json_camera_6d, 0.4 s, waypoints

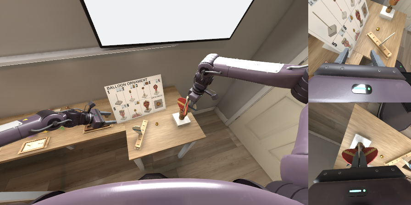R 241 15 656, -1 64 77, -68 56 -47, 2. L -269 97 646, 57 11 81, 61 60 -51, 68. Base. Camera 733, 0 -65 -76
{"right": {"position": [0.241, 0.015, 0.656], "rotation": [0.733, 0.525, -0.432, -0.680, 0.560, -0.474], "gripper": 0.002}, "left": {"position": [-0.269, 0.097, 0.646], "rotation": [0.543, -0.792, -0.277, 0.615, 0.600, -0.511], "gripper": 0.068}, "base": [0.000, 0.000, 0.000]}

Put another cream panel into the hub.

{"right": {"position": [0.241, 0.019, 0.660], "rotation": [0.733, 0.525, -0.432, -0.680, 0.560, -0.474], "gripper": 0.000}, "left": {"position": [-0.269, 0.097, 0.646], "rotation": [0.542, -0.793, -0.278, 0.615, 0.600, -0.512], "gripper": 0.068}, "base": [0.000, 0.000, 0.000]}
